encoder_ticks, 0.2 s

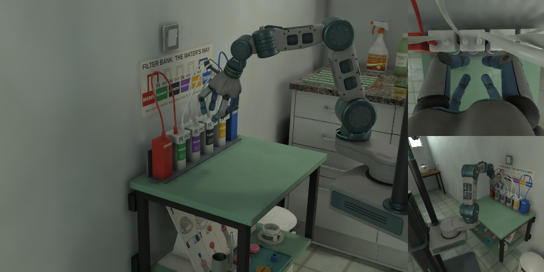R joints 6 -55 11 97 22 48 148, 599 260 200, 43 10 -90, -42 -86 -30, 44, tips 0 -31 158, 31 0 158, 0 31 158, -32 0 158. Torso joints 525. Camera -654 1367 719, 72 -61 -34, -65 -76 1
2120,1425,2172,3151,2303,2597,3731,44,0,-31,158,31,0,158,0,31,158,-32,0,158,525

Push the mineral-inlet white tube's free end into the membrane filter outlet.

2121,1330,2031,3295,2391,2604,3754,42,0,-30,158,31,0,157,0,31,158,-31,0,157,526
